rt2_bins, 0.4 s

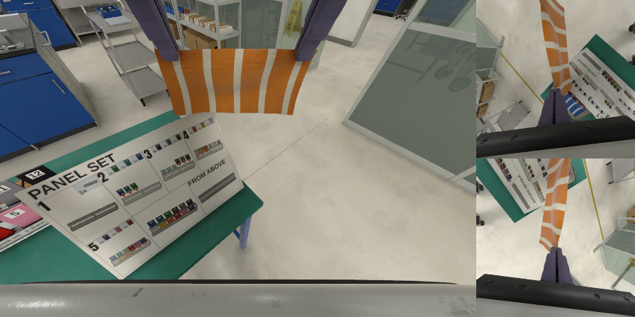R 445 -106 435, 47 0 -88, 88 0 47, 2. L 445 110 435, 47 0 -88, -88 0 -47, 2. Base. Head 0 52. Camera 145 0 537, 62 0 -79, 0 -100 0

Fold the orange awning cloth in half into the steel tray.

0 128 128 128 128 128 128 253 128 128 128 128 128 128 253 149 130 176 128 128
